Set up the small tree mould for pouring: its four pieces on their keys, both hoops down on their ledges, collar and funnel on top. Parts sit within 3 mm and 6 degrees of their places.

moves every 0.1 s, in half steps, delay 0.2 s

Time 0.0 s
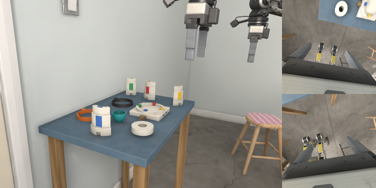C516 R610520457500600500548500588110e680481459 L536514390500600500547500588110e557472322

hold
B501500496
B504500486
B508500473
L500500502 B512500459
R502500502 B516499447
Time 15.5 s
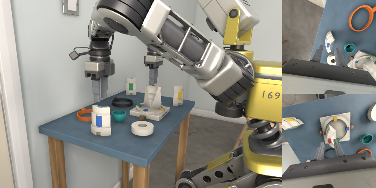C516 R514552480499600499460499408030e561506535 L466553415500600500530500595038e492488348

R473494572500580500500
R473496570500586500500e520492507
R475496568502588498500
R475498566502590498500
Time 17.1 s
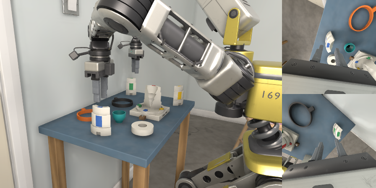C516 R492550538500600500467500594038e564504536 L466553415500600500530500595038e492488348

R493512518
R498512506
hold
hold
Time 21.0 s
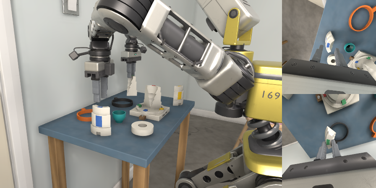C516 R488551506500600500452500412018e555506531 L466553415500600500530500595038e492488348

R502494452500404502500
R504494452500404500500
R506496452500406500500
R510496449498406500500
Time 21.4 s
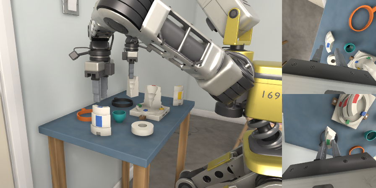C516 R488550496499600500521500402018e552507529 L466553415500600500530500595038e492488348

R512496447498404500500e487496487
R516496445500404500500
R522496443500408500500
R534500444500424500500
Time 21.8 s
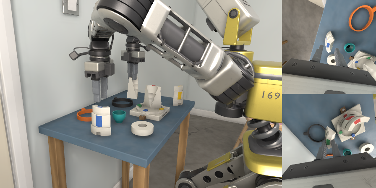C516 R491549485500600500580500440018e549507526 L466553415500600500530500595038e492488348

R542502447500444500500
R543502459500468500500
R536502473
R521506488
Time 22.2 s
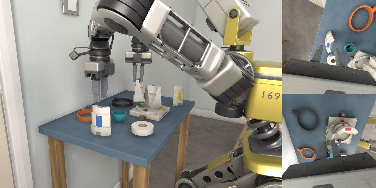C516 R498549473499600500599501486018e548508525 L466553415500600500530500595038e492488348

R506510496
R500510500
R500506502
hold
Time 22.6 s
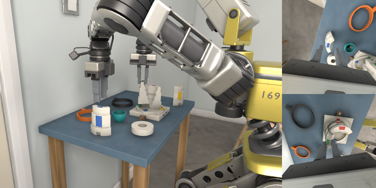C516 R502551471500600500599500488018e548508526 L466553415500600500530500595038e492488348

R500500500
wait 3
R504502498
R508506495
R508508497
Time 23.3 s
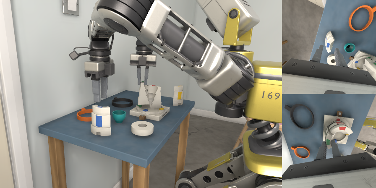C516 R502551471500600500599500488018e548509526 L466553415500600500530500595038e492488348

R504510498500498500500
R500514500
R500516500
R500514500
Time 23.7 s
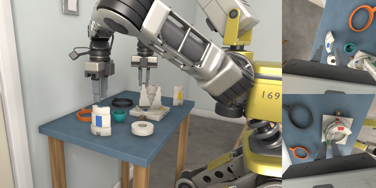C516 R504553470500600500599500489018e548509526 L466553415500600500530500595038e492488348

R500512500
hold
hold
hold
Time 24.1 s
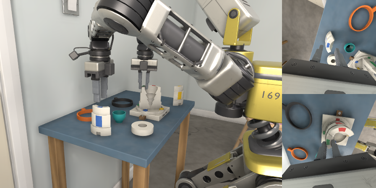C516 R503556470500600500599500489018e548511526 L466553415500600500530500595038e492488348

hold
R500502500500500500512
hold
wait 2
R500492500
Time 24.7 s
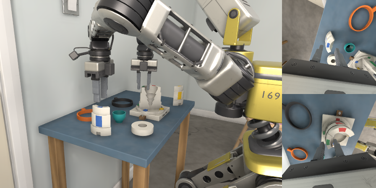C516 R503557470500600500599500489030e548511526 L466553415500600500530500595038e492488348

R500480500
R510472507500504500500
R527472520500510500500
R548478536500522500500
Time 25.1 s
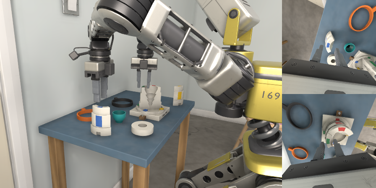C516 R504554470500600500599500489030e548510526 L466553415500600500530500595038e492488348

R570486551500540498500
R586490562500558498508e592492557
R593492569500568500500
R597496571500574500500
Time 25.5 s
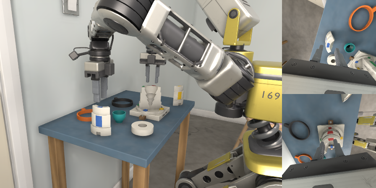C516 R516550479500600500594500467030e557509533 L466553415500600501530500595038e492488348

R599500571500574498500
R595502569500564498500
R588504563500550498500
R569508549500532498500
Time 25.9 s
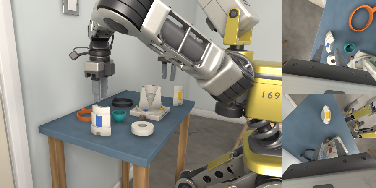C516 R533549493499600500569500428038e582510544 L466553415500600501530500595038e492488348

R546512533502514498500
R523514518
R509514509
R502510502
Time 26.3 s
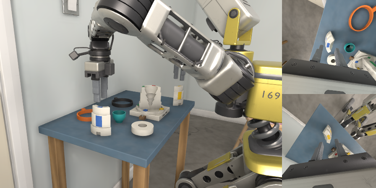C516 R549551504500600500548500412038e603515546 L466553415500600501530500595038e492488348

hold
hold
hold
R500512500
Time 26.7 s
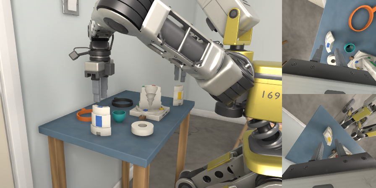C516 R549553504500600500549500413038e605516546 L466553415500600500530500595038e492488348

R498524500
R498534500
R500536500
R500528500
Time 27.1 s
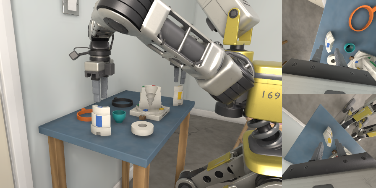C516 R549555504500600500549500413038e605517547 L466553415500600500530500595038e492488348

R500518502
R500510500
hold
hold
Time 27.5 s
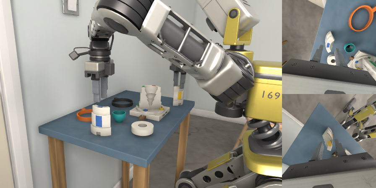C516 R549562504500600500549500413038e606519547 L466553415500600500530500595038e492488348

R500500500500500500462
hold
hold
hold
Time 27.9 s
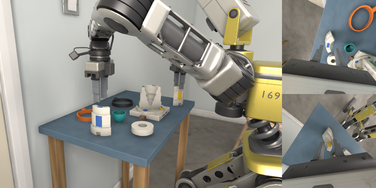C516 R549562504500600500549500413018e606519547 L466553415500600500530500595038e492488348

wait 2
R500488498
R499476492500498500500
R490468469500492500500e466474501
R482464445500484500500
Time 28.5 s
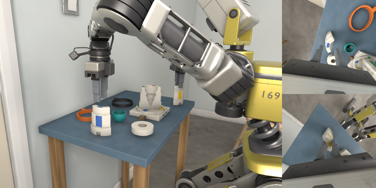C516 R549561504500600500549500413018e606519547 L466553415500600500530500595038e492488348

R474466418500474500500
R469472401498466500500
R466476395498460500500
R462480395500458500500e375452453
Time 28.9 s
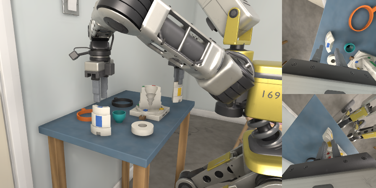C516 R545553490500600501561500421018e593512546 L466553415500600500530500596038e492488348

R451484402500460500500
R440486415500466500500
R430492447498474500500
R426500476498482502500
